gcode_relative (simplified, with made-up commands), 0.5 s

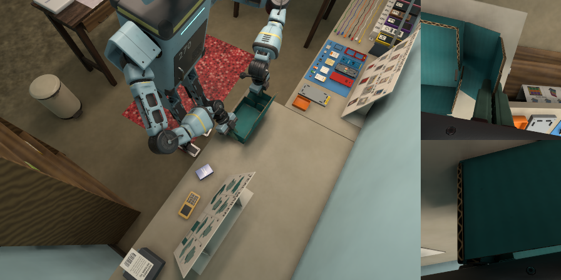R 433 -160 28, 67 -6 -74, 8 100 -1, 9. L 430 99 88, 16 16 -97, 8 98 18, 2. Base. Camera 598 -639 1120, -23 33 -92, 86 52 -3

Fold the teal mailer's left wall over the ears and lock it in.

T1 G91 G1 X0.0 Y0.0 Z0.0 A0.0 B0.0 C0.0 S0.0
T2 G91 G1 X-4.1 Y-42.9 Z17.6 A8.2 B-0.6 C0.2 S0.0
